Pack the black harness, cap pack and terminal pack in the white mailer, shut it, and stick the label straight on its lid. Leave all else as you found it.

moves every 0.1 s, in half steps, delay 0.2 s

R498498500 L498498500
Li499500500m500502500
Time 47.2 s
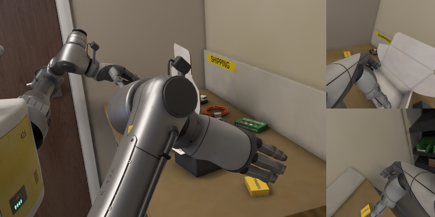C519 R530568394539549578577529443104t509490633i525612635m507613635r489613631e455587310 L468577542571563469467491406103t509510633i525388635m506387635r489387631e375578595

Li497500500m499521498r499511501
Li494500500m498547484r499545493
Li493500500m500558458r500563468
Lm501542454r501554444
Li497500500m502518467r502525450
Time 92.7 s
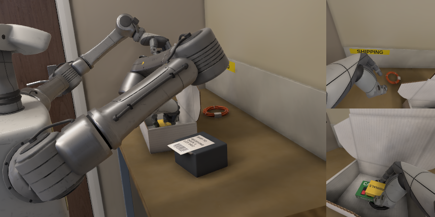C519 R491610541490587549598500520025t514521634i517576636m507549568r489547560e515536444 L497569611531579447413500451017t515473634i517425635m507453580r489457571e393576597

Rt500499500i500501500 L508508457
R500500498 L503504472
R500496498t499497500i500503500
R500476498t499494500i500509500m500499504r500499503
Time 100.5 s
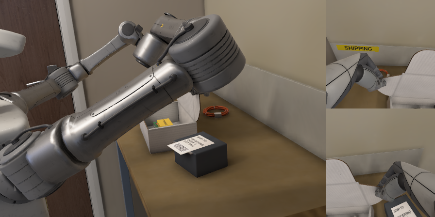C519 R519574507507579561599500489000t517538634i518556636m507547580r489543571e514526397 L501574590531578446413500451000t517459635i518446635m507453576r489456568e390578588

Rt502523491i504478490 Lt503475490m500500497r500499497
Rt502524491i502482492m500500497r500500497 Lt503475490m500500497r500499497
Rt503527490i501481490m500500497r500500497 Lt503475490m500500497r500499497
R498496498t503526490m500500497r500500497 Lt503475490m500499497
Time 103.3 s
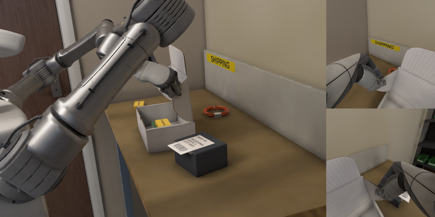C519 R503575511540578547576500435000t517541634i518554635m507549568r489546560e497511432 L488575581556578473456501410000t517457634i519444636m507452568r489454560e370569592

R482502518t502517494i503482493 L491502467t503482494i503520492
R475506528t502516494i503484493 L488504455t503484494i503518492
R475508534502500498500t502514495 L491508449498502500500t503485495i503518493
R471512527t502515495i502485494e478502538 L486514454i503516494
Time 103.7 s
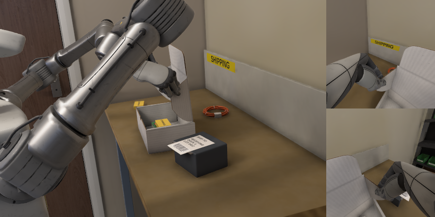C519 R501575513540578547576500435000t517541634i518555636m507549568r489546560e496511434 L487575579556578473457501410000t517458634i519444636m507452568r489454560e370569592

R465520513504496498500t502516495i502486495e471490529 L477520466498504498500
R462528500506496499500t502516495e472488523 L468528473496506496500t503484495i503517494
R460532496506496497500t502515495 L466532479495506493500
R462538494509494495500t502515495 L468536481493506493500i503517494
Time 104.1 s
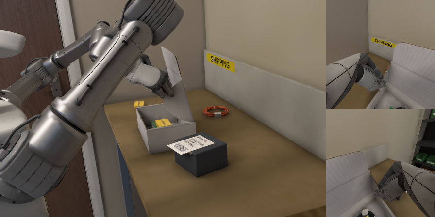C519 R495578517542577547575499434000t517538635i518557636m507549568r489546560e491510442 L483578572558577474458501409000t517461635i518442636m507452568r489454560e367569592

R467540493511494495500t502515495 L471540485493506491500i503516494
R469540493511496495500t502515495i503484494 L473540487493506491500
R473540493511496495500t502515495 L475540490491506491500
R478532494508496497500 L481532490493506493500i502515495
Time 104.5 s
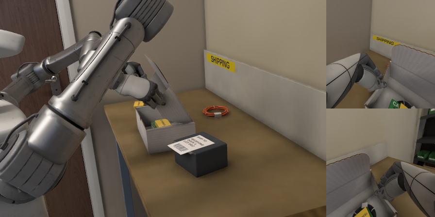C519 R488584516546572552575499434000t516537635i518557636m507549568r489546560e487509447 L476584570563572472458502409000t516463636i518443636m507452568r489454560e356573592

R490518497
hold
R500502500
hold
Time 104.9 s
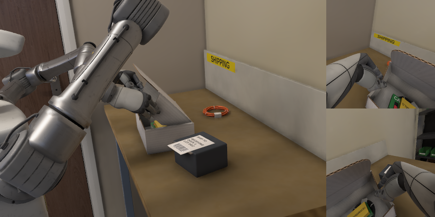C519 R484590515549567556575499434001t516536635i518557636m507549568r489546560e485511452 L472590569567567469457501410000t516462636i517442636m507452568r489454560e348576591

L501502494
R500502498t501509498i501493498 L500502496t504484495i503514496
R500502496t500499500i500499500 L500502498t504486495i502512496
R501502494i500501500 L500502502t503487496i501511497m500500501r500500501
R503502492 L500500502t503488496i500510497r500500502
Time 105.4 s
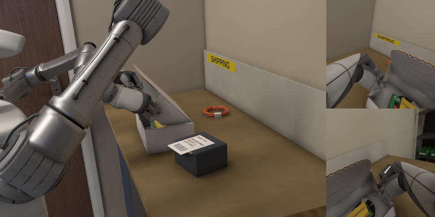C519 R484590514549567556576500435001t516536635i518557636m507549568r489546560e485511452 L472590569567567469457501410000t516462636i518442636m507452568r489454560e348576591

R503502490t500500499i500502500 L500498500t503488497i501507498m500500502r500501503
R501500492500498500500 L500498500m500500503
Rt500497499i499509500m500500501r500500501 Lm500501503r500501502
R500500498t499494499i497519499m500499506r500498505 Lt502489497m500501503r500501502
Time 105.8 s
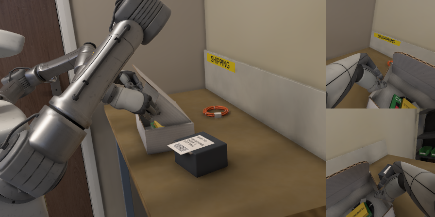C519 R485590513548567556576500435003t516533635i518556636m507548568r489546560e486511450 L472590571567567468456500410000t516463635i518443636m507452569r489454562e347576591

R488500495t499492499i498523497m500498508r500499506e487492505
R469496491t499495500i498517498m500499507r500499506e463476510
R452486477502502502500t500499500i500503500m500501504r500499506e457468506 Lt502490498i501507498m500500501r500500501
R450474461508508505500t500502500i500495501m500500505e471470491
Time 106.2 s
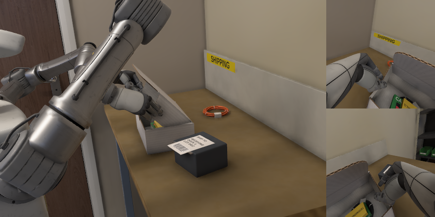C519 R484590513548567556576500436015t515528634i516572635m507547573r489545564e485510451 L472590571566568468456500410000t516463636i518443636m507453573r489456564e347576591

R457464450513514509500r500499503 Lm500500501r500500501
R467454449519520516500t500502500i500496501m500500502 L502500496500500500500
R476454461520524518500m500500501r500500501
R480458482522526518500
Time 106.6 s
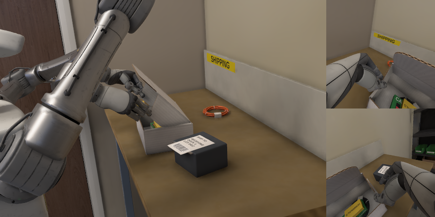C519 R474585506548566558573506432017t515527634i516575635m507547579r489544570e478504449 L472590571566567468456500410000t516463636i518443636m507453574r489456565e347576591

R482462502522526518500
R483464510522526518500
R483466512522526518500
R483468512524526518500
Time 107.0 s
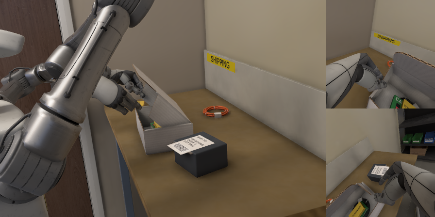C519 R469577502551563559558526423015t515528634i516573636m507547580r489544571e479500442 L472590571567567468456500410000t516463636i518443636m507453574r489456566e347576591

R481466512525524516500
R483466512523524516500
R483468512522524518500
R485470515524524518500e497494494
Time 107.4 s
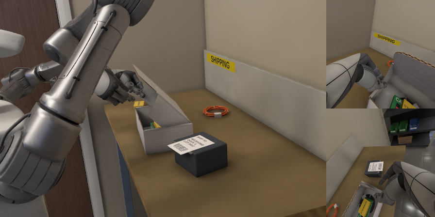C519 R465569506554559559536548420015t515528634i516573636m507547580r489544571e479499440 L472590571567567468456500410000t516463636i518443636m507453574r489456566e347576591

R486470517525524516500
R488472519523524516500
R490476521522524518500
R494480524524524518500
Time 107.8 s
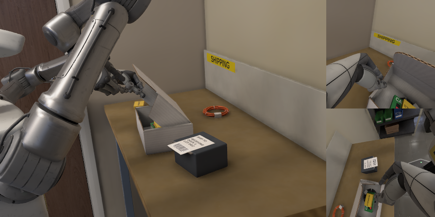C519 R462562510558556559514564425015t515528634i516573636m507547580r489544571e478498439 L472590571567567468456500410000t516463636i518443636m507453574r489456566e347576591

R494482525525524516500
R495482530525524516500
R497484532522524518500
R501488532522524518500
